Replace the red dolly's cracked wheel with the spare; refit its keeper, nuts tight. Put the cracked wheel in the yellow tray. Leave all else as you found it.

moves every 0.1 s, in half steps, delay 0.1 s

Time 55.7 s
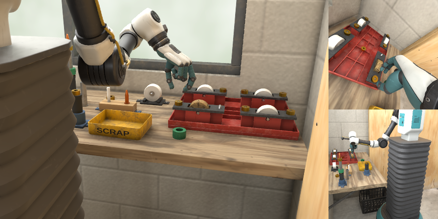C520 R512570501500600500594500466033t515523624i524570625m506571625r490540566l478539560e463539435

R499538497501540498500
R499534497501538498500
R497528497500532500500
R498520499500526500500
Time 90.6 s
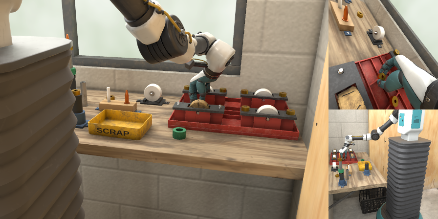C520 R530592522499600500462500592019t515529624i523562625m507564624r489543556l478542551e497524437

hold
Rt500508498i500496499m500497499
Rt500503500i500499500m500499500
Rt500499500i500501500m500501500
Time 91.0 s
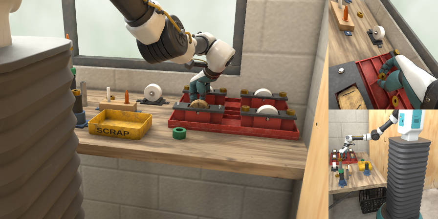C520 R530592522500600500462500592019t515529624i524562625m507564625r489543556l478542551e497524437

R498492499t500497500i499503500m500503500
R498482499t500495500i500505500m500505500
R499466497500502500500t500484500i500518500m500516500r500499504l500499501
R498450495500510500500t500479500i500523500m500521500l501498505
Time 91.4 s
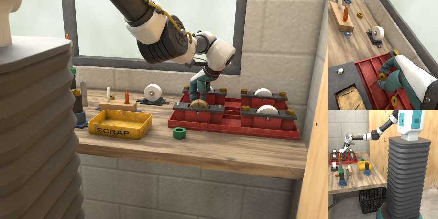C520 R530590522500600500462500592027t515525625i523566625m507568625r489543556l478542551e498524437

R495438490500520500500r500498507l500498504
R495434473500534500500l501498506
R495434454500544500500r500501503
R493444436500552500500r500500502l501500504
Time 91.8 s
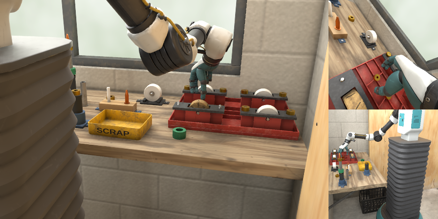C520 R530579519500600500477500597066t515506625i523587625m507588625r490541563l478539557e499528428

R492460414500558500500r500500502l500500502
R492478404500556500500r500499502
R491488412500544500500
R492492440500528500500
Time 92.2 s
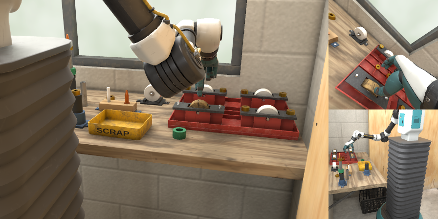C520 R529572503500600500513499599068t515505625i523588625m507588625r490541565l478539559e504533405

R495496471
hold
R498498499
hold
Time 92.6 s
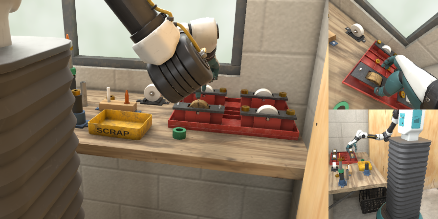C520 R529572497500600500522499598068t515505625i523588625m507588625r490541566l478539559e506532395

hold
hold
hold
R499498502
R499498504
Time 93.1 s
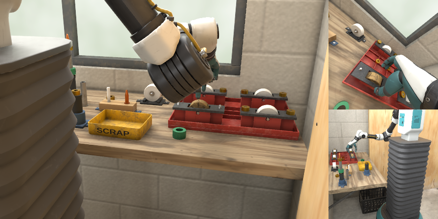C520 R529572497500600500522500598068t515505625i523588625m507588625r490541566l478539559e506532395

hold
hold
hold
R498520499
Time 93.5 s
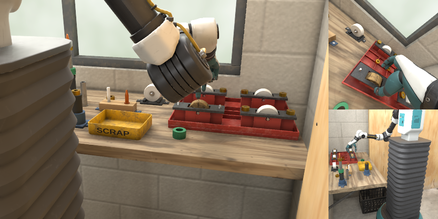C520 R529572497500600500522500598068t515505625i523588625m507588625r490541566l478539559e506532396

R498542499
R498550499
R498540499
R498532499
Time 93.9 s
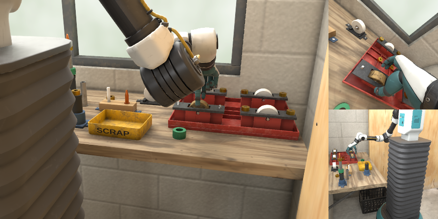C520 R529580497500600500522500598068t515505625i523588625m507588625r490541566l478539559e503535396

R498526499
R498516499
hold
hold
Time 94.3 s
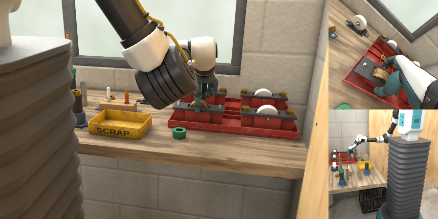C520 R529584497500600500522500598068t515505625i523588625m507588625r490541566l478539559e500537397

hold
R497498501500502500500t500504500i500494500m499495501
hold
Rt500504500m500495500
R497496501500498500500t500504500i500495500m500495500
Rt500504500i500495500m500495500
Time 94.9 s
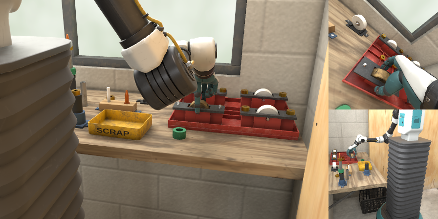C520 R529585497500600500522500597060t515508625i523582625m506584626r490541566l478539559e499537397

R498496499500500500500t500504500m500495500
Rt500501500i501500500m500499500
R498498499500500500500t500509499i500497500m500497499r500500499l501500499
Rt501518498i499492499m500493498r500500497l501500497
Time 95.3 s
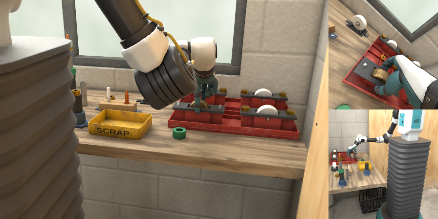C520 R529585498500600500522500598055t515510625i524580625m506580625r490541566l478539559e500537397

R498494499t501523497i499489499m500490498
R498482499m500490498r500500497
R497468501t501523496i499487498m500488497r500500497l501501497
R500460500
R504458499r500500497
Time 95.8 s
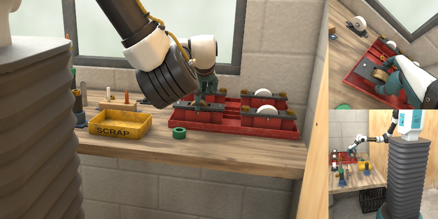C520 R529582498500600500522500598053t515512624i524579625m507580625r490540562l479539556e501536397

R519458494r500501497l500500498
R537460490
R567470483
R590482479t502523497r500501498l500501498
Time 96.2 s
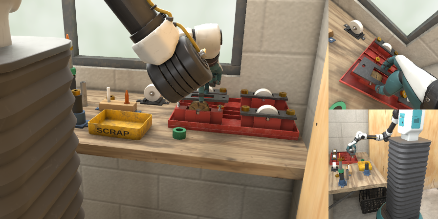C520 R532575497500600500522500598052t515512624i523579625m507579625r490541559l479540553e507531395

R607490474
R611494474
R611496474m499489498r500501499l500501499
R609496475500500500500
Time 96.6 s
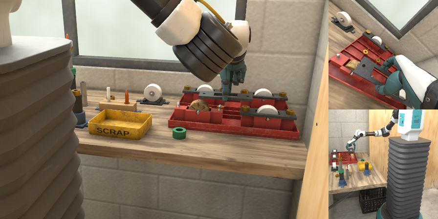C520 R552573492500600500522500598053t515511624i523579625m507579625r490542557l478541551e519520393

R606496476
R602496477
R581498480
R561500483
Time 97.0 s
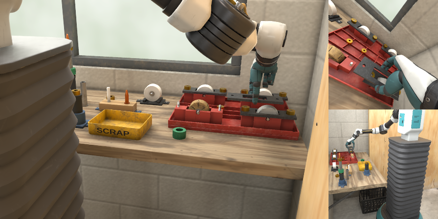C520 R571573488499600500522500598053t515511624i523579625m506579625r490543556l478542551e523513398

R531500492
hold
hold
hold
